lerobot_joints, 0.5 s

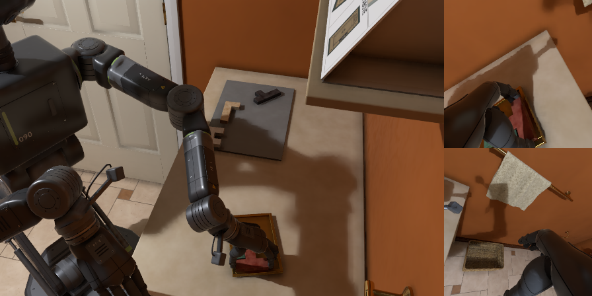R joints 90 29 -64 86 -124 91 -132, 598 -139 257, 0 0 -100, 100 0 0, 96, tips 15 -12 123, 21 106 124, 4 106 125, -13 107 122, -28 104 102. L joints 86 13 -100 54 52 -77 96, 667 166 26, 2 1 -100, -69 -72 -2, 77, tips 15 -2 124, 24 -94 126, 6 -94 126, -10 -38 62, -22 -42 51. Torso joints 291. Base. Camera 984 -307 970, -48 54 -69, 75 66 0
{"right_j1.pos": 90.1, "right_j2.pos": 29.2, "right_j3.pos": -63.6, "right_j4.pos": 85.6, "right_j5.pos": -123.8, "right_j6.pos": 91.4, "right_j7.pos": -132.1, "right_grip.pos": 100, "right_thumb_x.pos": 14.9, "right_thumb_y.pos": -12.0, "right_thumb_z.pos": 123.1, "right_index_x.pos": 21.1, "right_index_y.pos": 105.6, "right_index_z.pos": 124.2, "right_middle_x.pos": 3.9, "right_middle_y.pos": 106.3, "right_middle_z.pos": 125.3, "right_ring_x.pos": -12.5, "right_ring_y.pos": 106.7, "right_ring_z.pos": 121.6, "right_little_x.pos": -28.2, "right_little_y.pos": 104.3, "right_little_z.pos": 102.2, "left_j1.pos": 85.5, "left_j2.pos": 13.3, "left_j3.pos": -99.8, "left_j4.pos": 54.0, "left_j5.pos": 52.2, "left_j6.pos": -77.5, "left_j7.pos": 96.3, "left_grip.pos": 81, "left_thumb_x.pos": 14.8, "left_thumb_y.pos": -1.7, "left_thumb_z.pos": 124.5, "left_index_x.pos": 23.6, "left_index_y.pos": -94.1, "left_index_z.pos": 125.8, "left_middle_x.pos": 6.4, "left_middle_y.pos": -94.2, "left_middle_z.pos": 125.5, "left_ring_x.pos": -9.9, "left_ring_y.pos": -37.8, "left_ring_z.pos": 61.7, "left_little_x.pos": -21.8, "left_little_y.pos": -42.2, "left_little_z.pos": 51.4, "t1.pos": 291.4, "forward.pos": 0.0, "left.pos": 0.0, "turn_left.pos": 0.0}

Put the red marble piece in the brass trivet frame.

{"right_j1.pos": 90.1, "right_j2.pos": 29.2, "right_j3.pos": -63.6, "right_j4.pos": 85.6, "right_j5.pos": -123.8, "right_j6.pos": 91.5, "right_j7.pos": -132.1, "right_grip.pos": 100, "right_thumb_x.pos": 14.9, "right_thumb_y.pos": -12.0, "right_thumb_z.pos": 123.1, "right_index_x.pos": 21.1, "right_index_y.pos": 105.6, "right_index_z.pos": 124.3, "right_middle_x.pos": 3.9, "right_middle_y.pos": 106.3, "right_middle_z.pos": 125.3, "right_ring_x.pos": -12.6, "right_ring_y.pos": 106.7, "right_ring_z.pos": 121.6, "right_little_x.pos": -28.2, "right_little_y.pos": 104.3, "right_little_z.pos": 102.2, "left_j1.pos": 85.5, "left_j2.pos": 13.3, "left_j3.pos": -99.8, "left_j4.pos": 54.1, "left_j5.pos": 52.1, "left_j6.pos": -77.5, "left_j7.pos": 96.4, "left_grip.pos": 89, "left_thumb_x.pos": 15.0, "left_thumb_y.pos": 2.7, "left_thumb_z.pos": 124.3, "left_index_x.pos": 23.7, "left_index_y.pos": -98.6, "left_index_z.pos": 125.9, "left_middle_x.pos": 6.4, "left_middle_y.pos": -98.7, "left_middle_z.pos": 125.6, "left_ring_x.pos": -9.9, "left_ring_y.pos": -38.4, "left_ring_z.pos": 61.1, "left_little_x.pos": -21.1, "left_little_y.pos": -41.4, "left_little_z.pos": 51.9, "t1.pos": 291.4, "forward.pos": 0.0, "left.pos": 0.1, "turn_left.pos": 0.0}
